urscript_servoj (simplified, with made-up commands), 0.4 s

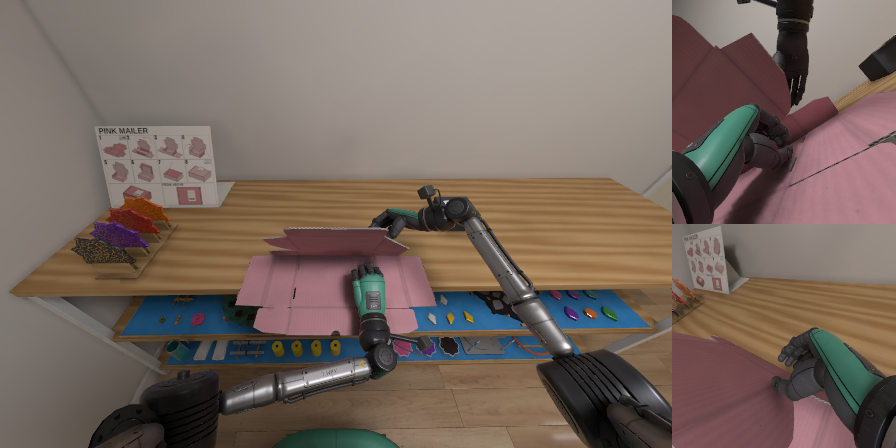R joints 34 26 -19 82 72 -67 14, 556 -106 104, -25 68 -69, 96 26 -9, 25, tips 16 27 124, 21 67 125, 4 68 125, -12 68 122, -27 70 109. L joints 32 4 -82 75 -67 -76 104, 490 -95 20, 82 2 -57, -57 0 -82, 4, tips 15 -39 123, 21 -59 125, 4 -59 126, -12 -59 122, -28 -61 109. Torso joints 285. Base. Head 0 37. Camera 121 1 547, 74 0 -67, 0 -100 0
right: servoj([0.5940, 0.4516, -0.3366, 1.4363, 1.2548, -1.1774, 0.2391])
right: rq_move(188)
right: set_thumb([0.016, 0.027, 0.124])
right: set_index([0.021, 0.067, 0.125])
right: set_middle([0.004, 0.068, 0.125])
right: set_ring([-0.012, 0.068, 0.122])
right: set_little([-0.027, 0.070, 0.109])
left: servoj([0.5640, 0.0705, -1.4390, 1.3073, -1.1662, -1.3326, 1.8109])
left: rq_move(243)
left: set_thumb([0.015, -0.039, 0.123])
left: set_index([0.021, -0.059, 0.125])
left: set_middle([0.004, -0.059, 0.126])
left: set_ring([-0.012, -0.059, 0.122])
left: set_little([-0.028, -0.061, 0.109])
set_torso([0.285])
set_base([0.000, 0.000, 0.0000])
set_head([0.0008, 0.6486])

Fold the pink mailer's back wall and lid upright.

right: servoj([0.5921, 0.4748, -0.3956, 1.4546, 1.1934, -1.1401, 0.2490])
right: rq_move(178)
right: set_thumb([0.016, 0.024, 0.125])
right: set_index([0.021, 0.068, 0.125])
left: servoj([0.5617, 0.0621, -1.4427, 1.2743, -1.1603, -1.3235, 1.8244])
left: rq_move(147)
left: set_thumb([0.017, -0.003, 0.126])
left: set_middle([0.004, -0.058, 0.125])
set_base([0.000, 0.000, -0.0002])
set_head([0.0018, 0.6486])
